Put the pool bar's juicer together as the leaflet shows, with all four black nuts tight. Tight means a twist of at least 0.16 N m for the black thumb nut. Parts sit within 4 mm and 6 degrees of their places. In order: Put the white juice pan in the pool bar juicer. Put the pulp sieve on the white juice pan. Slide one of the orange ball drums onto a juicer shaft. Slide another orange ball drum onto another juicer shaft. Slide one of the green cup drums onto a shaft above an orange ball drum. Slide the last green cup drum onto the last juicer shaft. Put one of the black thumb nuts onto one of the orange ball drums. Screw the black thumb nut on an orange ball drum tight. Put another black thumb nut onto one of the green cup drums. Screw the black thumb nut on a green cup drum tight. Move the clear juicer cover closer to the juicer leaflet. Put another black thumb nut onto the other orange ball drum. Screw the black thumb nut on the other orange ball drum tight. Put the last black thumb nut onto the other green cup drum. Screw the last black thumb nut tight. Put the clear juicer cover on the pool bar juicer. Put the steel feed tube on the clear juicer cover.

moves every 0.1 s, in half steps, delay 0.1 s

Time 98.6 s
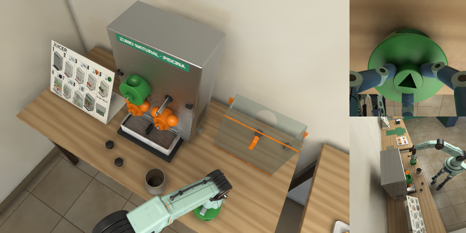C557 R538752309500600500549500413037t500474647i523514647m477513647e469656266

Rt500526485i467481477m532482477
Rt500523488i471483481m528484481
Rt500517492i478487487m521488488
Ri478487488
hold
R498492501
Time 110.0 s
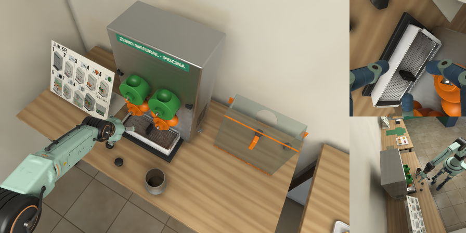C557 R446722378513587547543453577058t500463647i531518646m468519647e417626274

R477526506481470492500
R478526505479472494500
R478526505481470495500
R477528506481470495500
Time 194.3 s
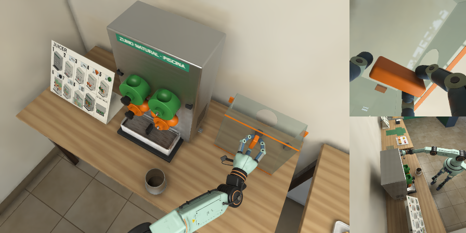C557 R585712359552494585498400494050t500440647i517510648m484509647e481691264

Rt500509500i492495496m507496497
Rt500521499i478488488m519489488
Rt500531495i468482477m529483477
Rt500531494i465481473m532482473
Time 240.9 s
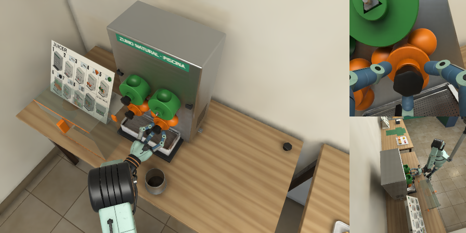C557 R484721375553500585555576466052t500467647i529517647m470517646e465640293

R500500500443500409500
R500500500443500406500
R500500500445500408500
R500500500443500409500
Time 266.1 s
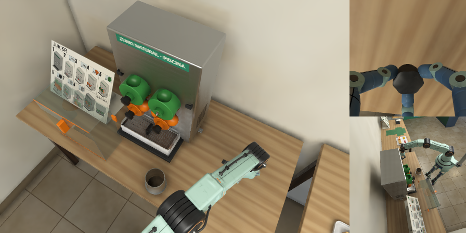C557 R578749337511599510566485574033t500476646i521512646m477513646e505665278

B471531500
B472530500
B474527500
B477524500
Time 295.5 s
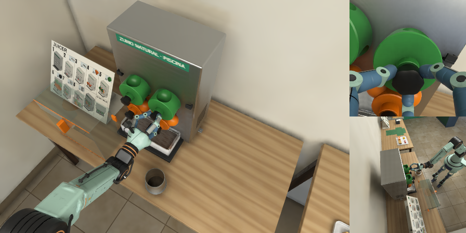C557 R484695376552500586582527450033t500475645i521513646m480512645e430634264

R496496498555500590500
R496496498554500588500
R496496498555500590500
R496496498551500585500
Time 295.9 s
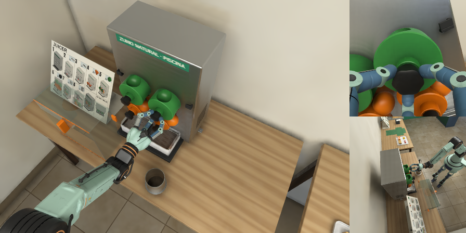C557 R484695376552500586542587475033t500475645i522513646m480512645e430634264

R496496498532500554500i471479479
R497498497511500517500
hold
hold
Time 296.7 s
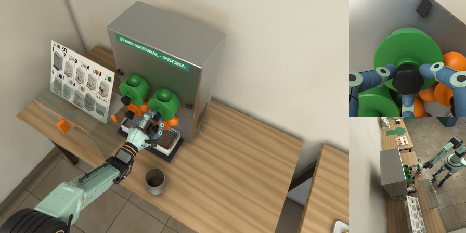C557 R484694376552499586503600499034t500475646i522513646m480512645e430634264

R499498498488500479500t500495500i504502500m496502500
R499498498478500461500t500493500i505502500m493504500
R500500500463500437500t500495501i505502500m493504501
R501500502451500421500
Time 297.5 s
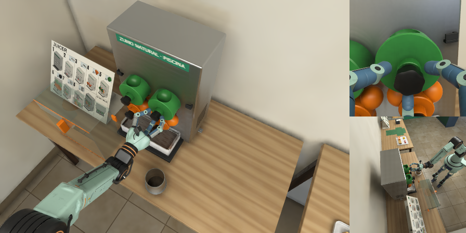C557 R484694376552499586576547455052t500467647i530517646m471517647e430634264

R500500500446500412500
R500500500446500412500t500499500
R500500500446500412500
R500500500448500411500
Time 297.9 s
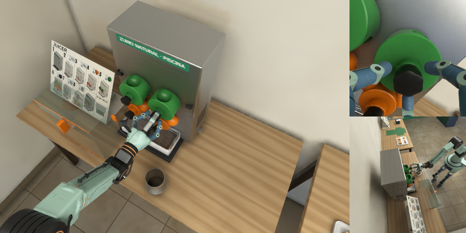C557 R484694376552499586584480449052t500467647i530517646m471517647e430633264

R500500500449500412500
R500500500445500410500
R500500500446500412500
R500500500446500412500
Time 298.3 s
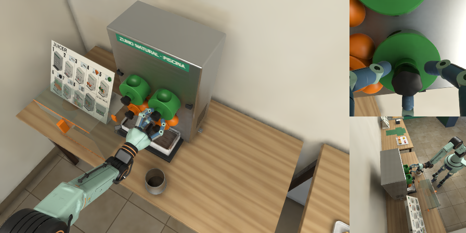C557 R484694376552499586546416471052t500466647i530517646m471517647e430633264

R500500500448500413500
R500500500448500411500
R500500500447500409500
R500500500448500413500
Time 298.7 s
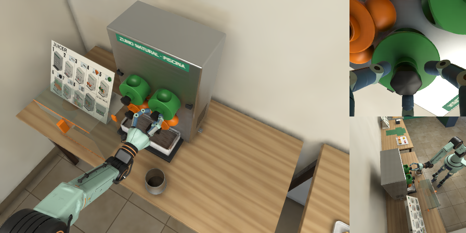C557 R484694376552499586473405515052t500466647i530517646m471517647e430634264

R500500500448500413500
R500500500451500418500
R500500500470500449500
hold
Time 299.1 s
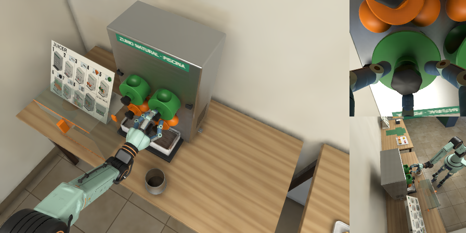C557 R484694376551499586428445542052t500466647i530517646m471517647e430633264

hold
hold
Rt500512500i490495500m510494500
hold
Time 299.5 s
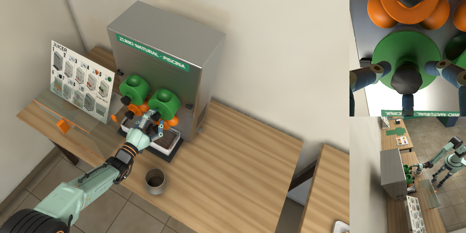C557 R484694376551499586424452545052t500466647i530517646m471517647e430633264

Rt500508500i493496500m506496500
Rt500505497i494496497m507496496
Rt500515492i483489490m519489489
Rt500525486i472484481m529483480
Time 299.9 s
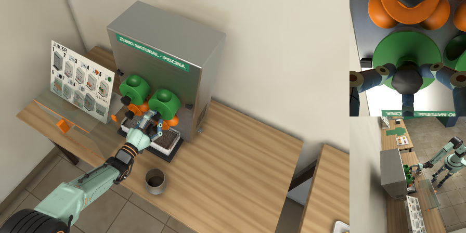C557 R484694376552499586425452545036t500473647i522513646m478513646e430633264

R499500498511500519500t500526486i471484481m529483480
R497500500534500555500t500525487i472484482
R496500498549500582500m528483481
R496500498553500591500
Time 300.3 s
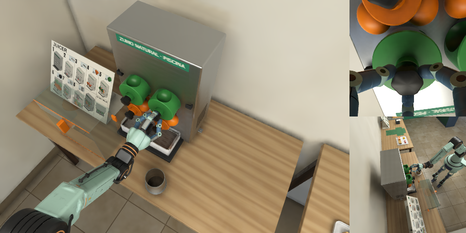C557 R484694376552499586441427535033t500474645i521512645m479512645e430634264

R496500498554500591500
R496500498555500590500
R496500498556500591500
R496500498555500593500
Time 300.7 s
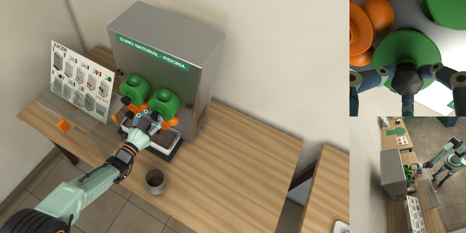C557 R484694376552499585512401491033t500475645i521512645m479512645e430634264

R496500498553498591500
R494500500556498591500
R494500500555500590500
R494498500553500591500
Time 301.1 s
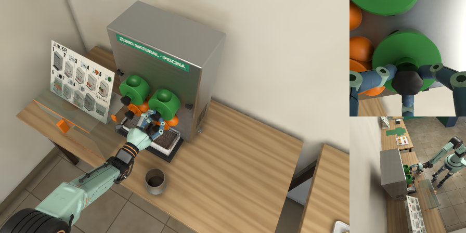C557 R485694376552499585564434460033t500475645i521513645m479512645e430634264

R494498500553500591500
R496498498555500590500
R496498498544498570500
R494498500520498533500
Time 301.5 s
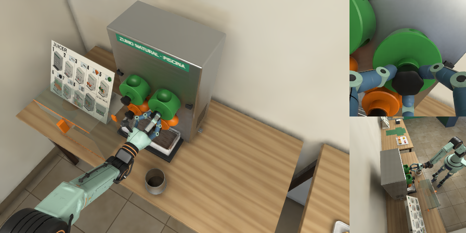C557 R485694376552499585585506448033t500475645i521513645m479513645e430634264

hold
hold
R495498497506500510500
R495498497511500519500
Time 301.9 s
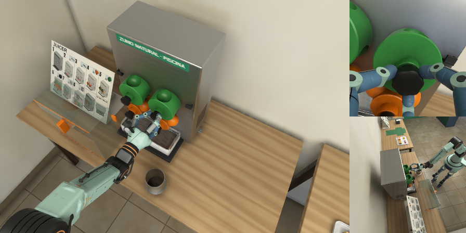C557 R485694376552499585584516449033t500475645i521513645m479513645e430634264

R496498498509500514500
hold
hold
R495498497520498533500
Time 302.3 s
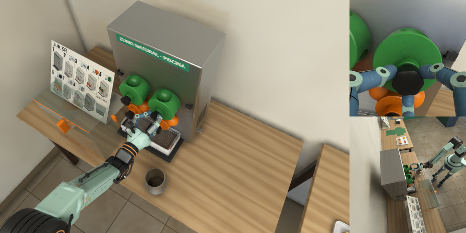C557 R485694376552499585582525449033t500475645i521513645m479513645e430634264

R495498497540498566500t500523489i472482481m528481481
R496498498546500576500
R496498498546500576500
R495498497547500578500
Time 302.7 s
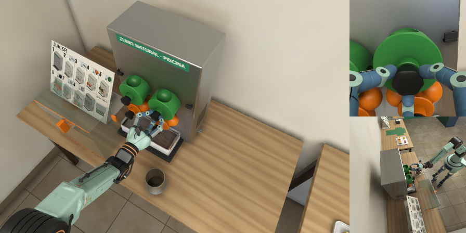C557 R485694376552500585555577467033t500475645i521513645m479512645e430634264

R495498497544500570500
R496498498528498545500
R496496498511498517500
Ri469486481m525479482
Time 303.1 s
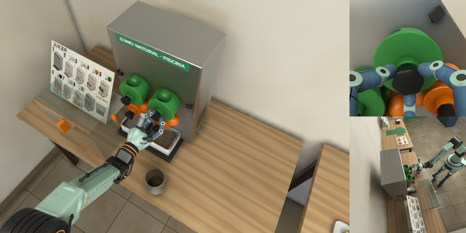C557 R484695377552499586526595485033t500475645i523510645m482514645e430634264

R497496497501500502500
hold
R497496497503500503500i468487481m524478482
R497496497506500508500
R497496497508500512500m523477482
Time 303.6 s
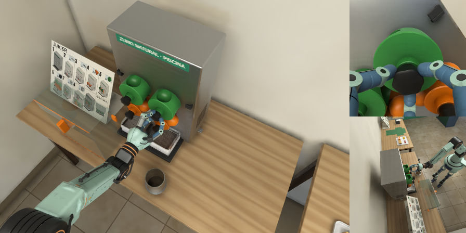C557 R484695377552499585524596486033t500475645i523510645m482514645e430634264

R497496497506500510500
Ri467489481m522475482
hold
Ri466490480
Rt500518492i475489487m520482487
R497496497499500496500t500506498i490497497m506493497
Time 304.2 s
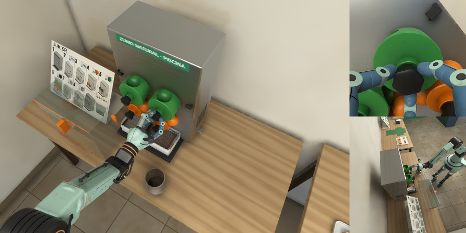C557 R484694377552500585520597488033t500475645i524509645m482515645e430634264

R497496497495500491500t500499500i501500500m499500500
R497496497496500493500t500497500i502501500m497501500
Rt500495500i504501500m496502500
Rt500490500i507505500m489503500
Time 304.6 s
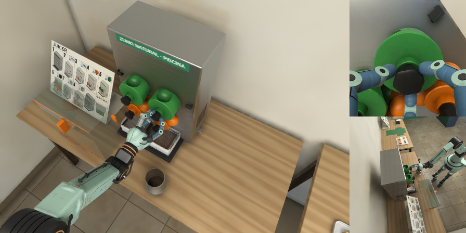C557 R484694376552499585525596485038t500473645i526511646m480517646e430634264

Rt500492501i507507501m487503501
R500502500i504506501m491501501
Rt500498501
R499500498m500499500
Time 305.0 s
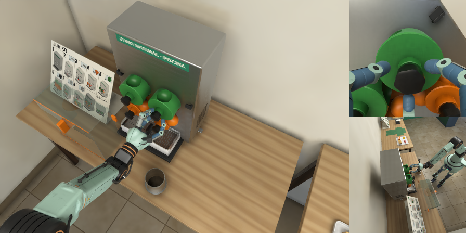C557 R484694376552499585525596486057t500464646i532517646m468519646e430633264

R497500497
R495500491
R494500490
R496500493
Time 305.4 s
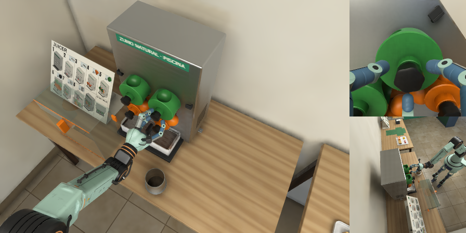C557 R483694375552499585525596486058t500463647i532518647m468519646e429633263

hold
R500500500
hold
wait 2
R481484469500500497500t500512500i489494500m510494500
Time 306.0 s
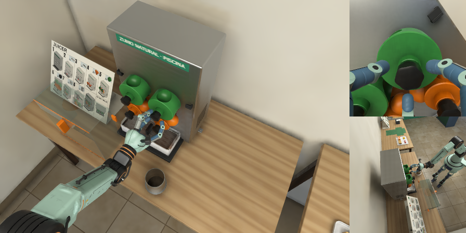C557 R483694374552499585525596486058t500463647i532518647m468519646e429632263

R465472443496500493500
R465482459488500486500t500513500i489494500m510494500
R475512492477502483500t500506500i495497500m504497500
R480552514470500483500t500504500i496498500m504497500
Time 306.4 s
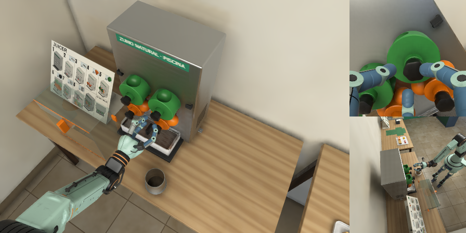C557 R477690366552500585531593482036t500475647i523513647m477513647e426626257

R479580515467498486500t500503499i496498499m504498499
R475594514467496486500t500510496i488493494m512493495
R473598512467494486500t500501500i499500500m502499500
R475598514467494486500t500498501
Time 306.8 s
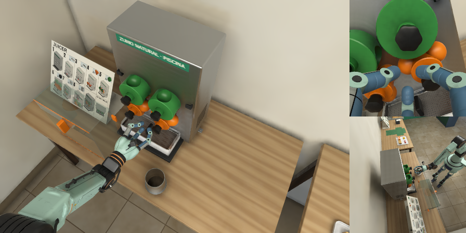C557 R472706369552514584542582461022t500481646i517509645m483510645e425631262

R475600514466492487500t500495502i505503503
R475600514468492487500
R475598514470490486500
R475602514467488486500
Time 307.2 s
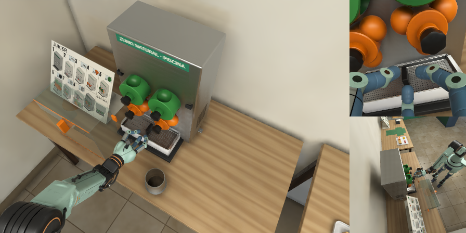C557 R467729372550529582552566445025t500480646i518510647m483510646e424640271

R478600514471488488500
R488590520479492491500
R499574524488494495500
R502542514
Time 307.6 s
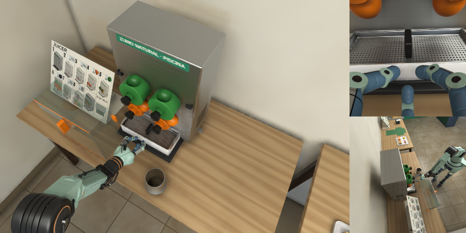C557 R462751376547541578562548438025t500479647i518510647m482510646e424653279

hold
R502500499500500500500
hold
R501500502
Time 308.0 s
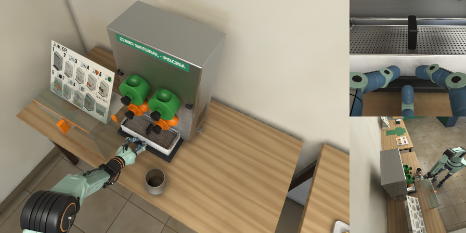C557 R463756378546542578563546437025t500479647i518510647m482510646e425657281

R504498507
R508500512
R508500512
R505500509
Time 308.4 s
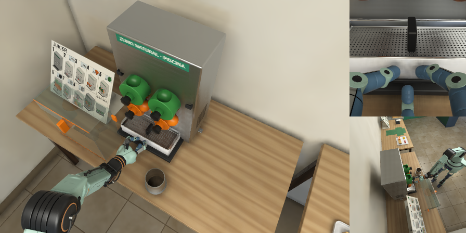C557 R463756379546542578563546437025t500479647i518510647m482510646e425658281

R504498507
R504500507
hold
Rt500498501
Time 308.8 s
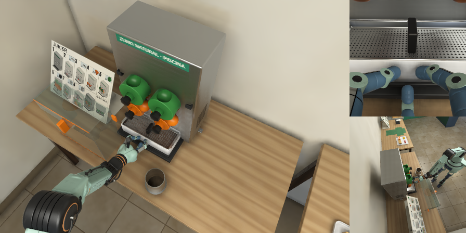C557 R464756380546542578563546438024t500480646i517511646m482510646e425659281

R504500505
Ri502499500
R500498500t500491501i507502500m494503500
R480488467t500476501i520510500m484509500
R457476431498502501500t500461499i532517499m475515500
R445472410t500464498i532519499m469518500
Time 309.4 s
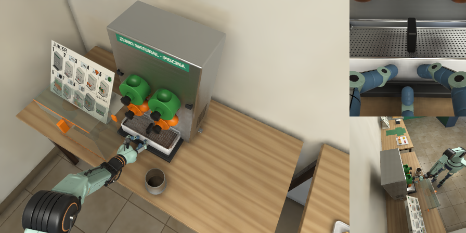C557 R463755378546542578563546438039t500471647i524513646m477513646e425656280

R445474410t500479499i521513500
R440472414498498494500t500493500i509506500
R438472421495494488500
R440474438492488481500
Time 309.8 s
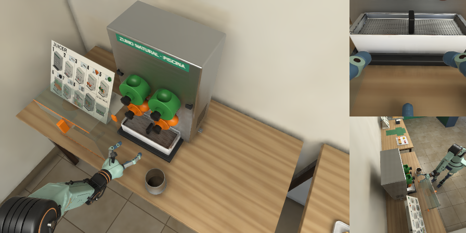C557 R450749358547543578564544437107t500437646i554531647m448530647e418643273

R443476457488484473500
R448480473487484469500
R452482480487484469500
R456484488487484469500
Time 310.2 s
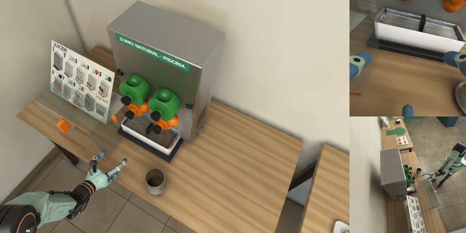C557 R438743348546540579577526442108t500438646i554531647m447531646e411636269

R461486491487484469500
R461486494488484468500
R461486494490484469500
R465486496490486469500
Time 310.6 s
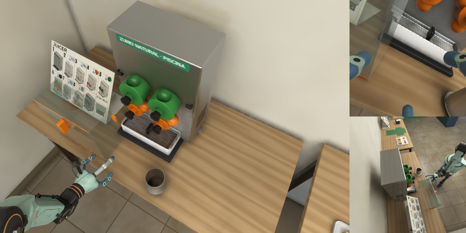C557 R428740346545537581587501451108t500438646i554531647m447531646e406634267

R466488497488486468500
R467488499488486468500
R469488500488488468500
R469490500490488467500
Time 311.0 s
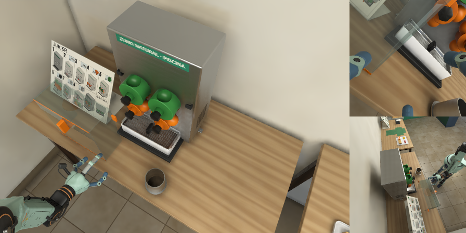C557 R421737345545533583589475462108t500438646i554531647m447531646e402633266

R470490502490488467500
R473490502491490468500
R473492502490490467500
R471492503489490465500
